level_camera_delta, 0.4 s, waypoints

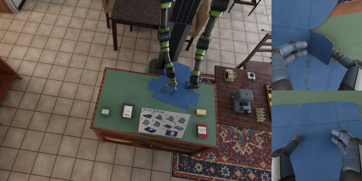R 433 1774 826, -26 81 -52, -93 -7 35, 76, tips 0 -47 146, 12 46 147, -12 46 146. L 670 1769 895, -14 95 29, 92 23 -31, 44, tips 0 32 130, 12 -30 131, -12 -30 131. Base. Camera 1797, 5 90 43, 100 -5 0

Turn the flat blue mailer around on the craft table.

R500515504502500500503t500491500i500500500m500486502 L462477514500503484500t500500500i500500500m500500500 B500500500
